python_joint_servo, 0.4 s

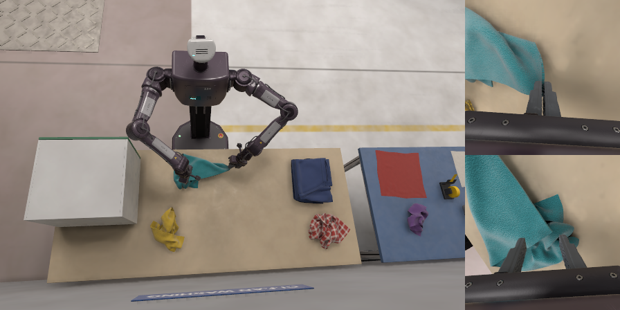R joints 92 19 -127 83 -50 13 87, 487 -82 934, -8 13 -99, 93 -34 -12, 50. L joints 81 59 -122 106 -32 0 -50, 418 188 910, 10 -41 -91, 2 91 -41, 2. Torso joints 878. Base. Camera 952 -15 2686, -32 12 -94, 5 99 10
right.servo_j([1.614, 0.332, -2.211, 1.457, -0.865, 0.228, 1.515])
right.gripper.move(0.050)
left.servo_j([1.414, 1.035, -2.124, 1.844, -0.554, -0.005, -0.868])
left.gripper.move(0.002)
torso.move(0.878)
base.move(0.000, 0.000, 0.000)

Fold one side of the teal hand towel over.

right.servo_j([1.469, 0.089, -2.237, 1.008, -1.006, 0.577, 1.294])
right.gripper.move(0.047)
left.servo_j([1.412, 1.035, -2.125, 1.844, -0.551, -0.005, -0.868])
left.gripper.move(0.000)
torso.move(0.879)
